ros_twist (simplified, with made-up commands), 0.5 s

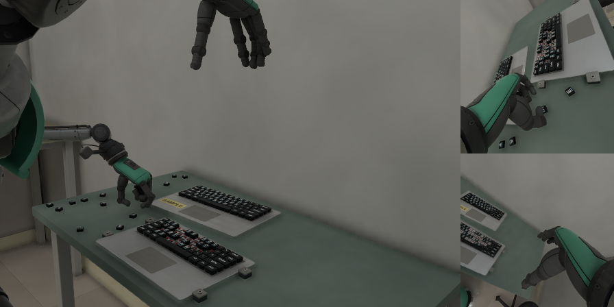R 418 -264 454, 0 0 -100, 100 0 0, 96, tips 15 -12 123, 21 106 124, 4 106 125, -13 107 122, -28 104 102. L 511 179 31, -1 -1 -100, -49 87 0, 17, tips 17 -24 107, 17 -70 108, 6 -44 74, -10 -40 66, -21 -39 60. Base. Camera -89 -810 500, 67 69 -26, 72 -69 2

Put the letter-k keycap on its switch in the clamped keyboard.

right_twist: {linear: {x: 0.000, y: 0.000, z: 0.000}, angular: {x: 0.00, y: 0.00, z: 0.00}}
right_gripper: {position: 0.096}
right_thumb: {thumb_x: 0.000, thumb_y: 0.000, thumb_z: 0.000}
right_index: {index_x: 0.000, index_y: 0.000, index_z: 0.000}
right_middle: {middle_x: 0.000, middle_y: 0.000, middle_z: 0.000}
right_ring: {ring_x: 0.000, ring_y: 0.000, ring_z: 0.000}
right_little: {little_x: 0.000, little_y: 0.000, little_z: 0.000}
left_twist: {linear: {x: 0.005, y: 0.026, z: -0.041}, angular: {x: -0.01, y: -0.02, z: -0.12}}
left_gripper: {position: 0.017}
left_thumb: {thumb_x: 0.000, thumb_y: 0.000, thumb_z: 0.000}
left_index: {index_x: 0.000, index_y: 0.000, index_z: 0.000}
left_middle: {middle_x: 0.000, middle_y: 0.000, middle_z: 0.000}
left_ring: {ring_x: 0.000, ring_y: 0.000, ring_z: 0.000}
left_little: {little_x: 0.000, little_y: 0.000, little_z: 0.000}
cmd_vel: {linear: {x: 0.000, y: 0.000}, angular: {z: 0.000}}
